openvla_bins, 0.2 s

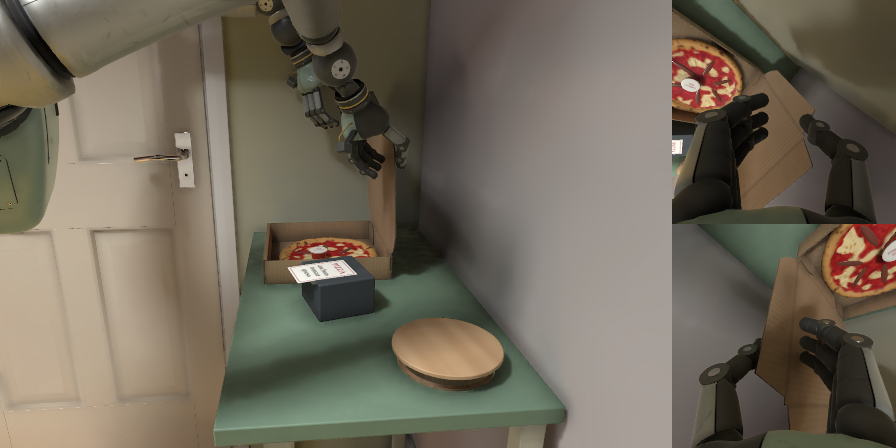R 102 -122 972, 45 65 61, -81 1 58, 36, tips 0 -28 145, 23 26 146, 0 26 146, -23 26 146. L -1 -270 1224, 48 78 40, 63 -62 47, 36, tips 0 28 145, 23 -26 147, 0 -26 146, -23 -26 146. Base. Camera 440, 0 -95 -30

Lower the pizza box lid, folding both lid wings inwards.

106 126 125 123 122 120 71 128 128 128 128 128 128 128 128 128 128 128 128 128 128 128 128 128 128 72 128 128 128 128 128 128 128 128 128 128 128 128 128 128 128
